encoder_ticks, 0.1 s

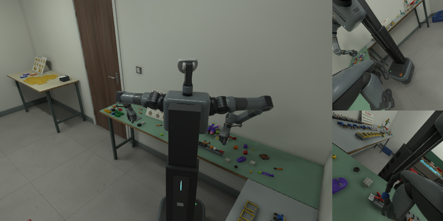R joints 39 91 -86 110 -69 66 43, 251 -304 884, -1 -1 -100, -86 51 0, 6, tips 17 30 108, 25 58 109, 6 45 64, -13 42 57. L joints 34 81 -54 72 121 -94 -135, 397 522 923, -2 -2 -100, 59 81 -2, 13, tips 17 -26 108, 26 -67 109, 6 -44 74, -13 -40 67. Torso joints 759. Base. Camera -1152 -69 1889, 87 15 -46, 17 -99 0
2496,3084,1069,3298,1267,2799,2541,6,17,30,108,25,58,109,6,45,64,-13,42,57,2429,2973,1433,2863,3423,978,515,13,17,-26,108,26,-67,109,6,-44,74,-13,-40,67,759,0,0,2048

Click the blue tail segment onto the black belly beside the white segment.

2482,3014,1067,3284,1265,2742,2626,0,18,40,104,24,49,104,6,45,64,-13,41,57,2429,2973,1433,2863,3423,978,516,14,17,-25,108,25,-67,108,6,-44,74,-13,-40,67,759,0,0,2048
